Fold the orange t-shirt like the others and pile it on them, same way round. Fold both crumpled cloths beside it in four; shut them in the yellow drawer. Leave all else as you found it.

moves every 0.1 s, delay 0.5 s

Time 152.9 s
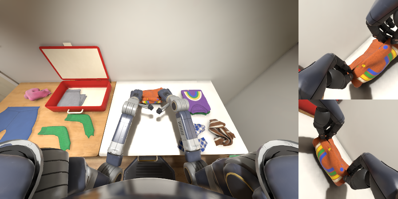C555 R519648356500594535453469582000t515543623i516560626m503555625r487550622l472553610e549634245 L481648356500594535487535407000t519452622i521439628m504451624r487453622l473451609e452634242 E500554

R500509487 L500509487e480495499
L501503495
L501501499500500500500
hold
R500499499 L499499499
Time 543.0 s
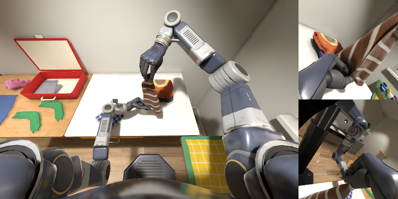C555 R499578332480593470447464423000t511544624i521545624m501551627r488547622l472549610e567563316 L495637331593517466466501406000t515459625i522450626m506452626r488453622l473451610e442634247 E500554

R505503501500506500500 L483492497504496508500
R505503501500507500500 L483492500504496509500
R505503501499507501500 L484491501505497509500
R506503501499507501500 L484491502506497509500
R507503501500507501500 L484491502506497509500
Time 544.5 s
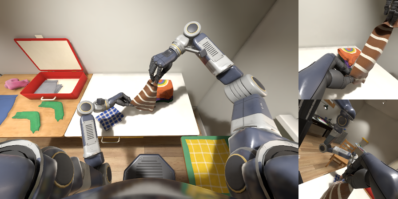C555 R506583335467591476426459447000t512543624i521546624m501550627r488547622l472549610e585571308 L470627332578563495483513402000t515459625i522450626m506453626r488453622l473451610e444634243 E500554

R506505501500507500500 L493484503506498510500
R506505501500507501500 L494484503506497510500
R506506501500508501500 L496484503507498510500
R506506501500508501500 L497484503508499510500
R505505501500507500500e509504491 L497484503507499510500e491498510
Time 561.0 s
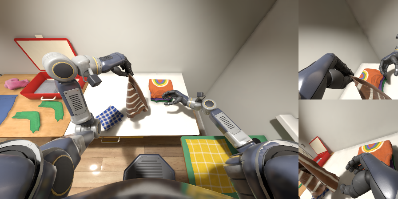C555 R522627339406531487486500599042t515518624i521575625m504575625r488575622l473578609e604610248 L475576339539588528439547437000t516458624i522449626m506453626r488453622l473451610e427616288 E500554

L500499500500513500500
L500500500500513500500
L500500500500513500500
L500500499500512500500
L500499499500507500500t505463479
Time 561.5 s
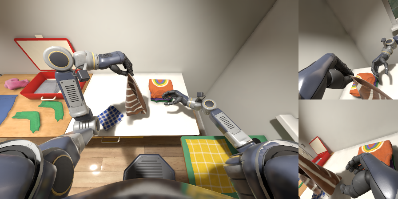C555 R522627339406531487486500599042t515518624i521575625m504575625r488575622l473578609e604610248 L475576339545588517425547454000t516458624i522449626m506453626r488453622l473451610e425614291 E500554

hold
L500499499500501500500
hold
hold
L499500498
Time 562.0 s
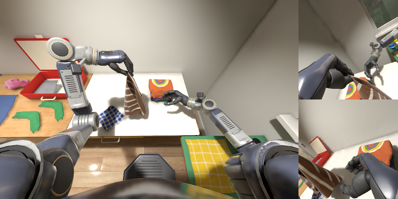C555 R522627339406531487486500599042t515518624i521575625m504575625r488575622l473578609e604610248 L476576339548588507417548472000t515458624i522450626m506453626r488453622l473451610e425611294 E500554

hold
hold
hold
hold
hold
hold
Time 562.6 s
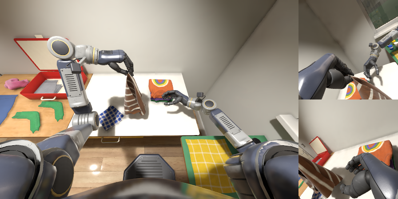C555 R522627339406531487486500599042t515518624i521575625m504575625r488575622l473578609e604610248 L476576339548588506416547473000t515458624i522450626m506453626r488453622l473451610e425610295 E500554

hold
hold
hold
hold
R493497488t500504500i500496500m500495500r500496500l500496500
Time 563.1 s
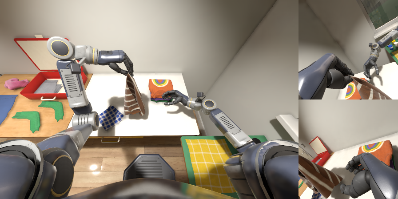C555 R522627339406531487486500599042t515518624i521575625m504575625r488575622l473578609e604610248 L476576339548588506416547473000t515458624i522450626m506453626r488453622l473451610e425610295 E500554

R487494477500501499500t500505500r500495500l500495500
R484492473501502498500i500496500
R484493474501501498500t500504500e510488489
R484495477500501498500t501510498i500495499m500497499l500499500e511487495
R485496479500501498500t500502500i500499500m500499500
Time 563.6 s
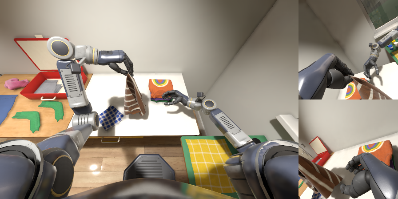C555 R522627339406531487486500599042t515518624i521575625m504575625r488575622l473578609e604610248 L476576339548588506416547473000t515458624i522450626m506453626r488453622l473451610e425610295 E500554

R485496481500501498500t500498500
R486497483500501498500
R486498486500501498500
R485499489500501498500e517468532
R485500491e519450555
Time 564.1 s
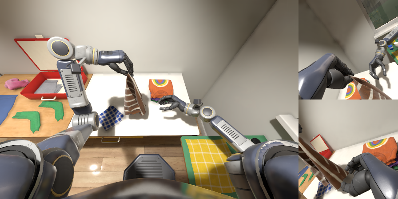C555 R514624327407534489489500599030t515526624i521570625m504570625r488570622l473573609e608606242 L476576339548588506416547473000t515458624i522450626m506453626r488453622l473451610e425610295 E500554

R484500493e511446565
R484502496e498462556
R484502496e491482539
R484504495501501500500e490494529
R484504495e488500525 L500499498
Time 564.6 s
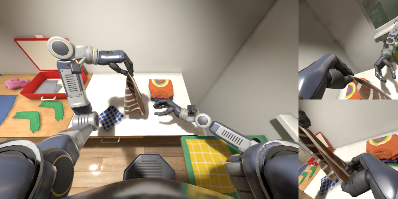C555 R506623319408538492491500600031t515524624i521570625m504569625r488570622l473573609e616595249 L476576339548588506416547473000t515458624i522450626m506453626r488453622l473451610e425610295 E500554

R486504497e489502520
R487504498e489504516
R489504498e491504513
R492503499e493503510
R494502500e495502507
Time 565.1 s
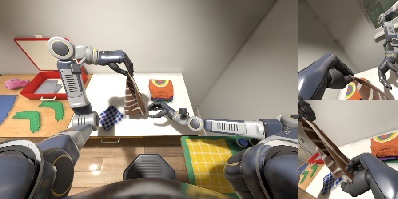C555 R497625316408538492491500600031t515524624i521570625m504569625r488570622l473573609e615578275 L476576339548588506416547473000t515458624i522450626m506453626r488453622l473451610e425610294 E500554

R495500501e496502505
R496500502e498501504
R497500503e497501504
R498500504e497501503
R498500505e497501503
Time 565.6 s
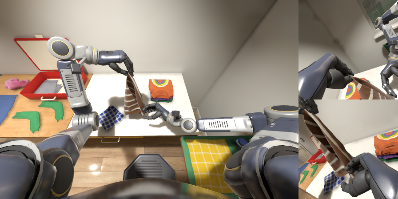C555 R491627315408538492491500600031t515524624i521570625m504569625r488570622l473573609e610579283 L476576339548588506416547473000t515458624i522450626m506453626r488453622l473451610e425610295 E500554

R499500506e498500503
R499500507e498501502
R500500508e499501501
R501500508e499501500
R501500505
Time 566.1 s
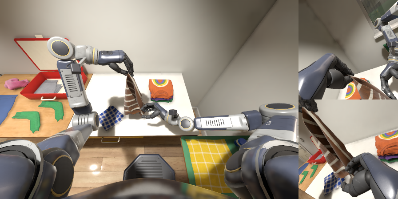C555 R489628317408538492492500600031t515524624i521570625m504569625r488570622l473573609e608580285 L476576339548588506416547473000t515458624i522450626m506453626r488453622l473451610e425610295 E500554

hold
hold
hold
hold
hold
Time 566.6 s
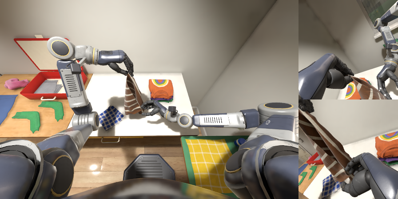C555 R489628322408538492491500600031t515524624i521570625m504569625r488570622l473573609e608580286 L476576339548588506416547473000t515458624i522450626m506453626r488453622l473451610e425610295 E500554

hold
hold
hold
hold
hold
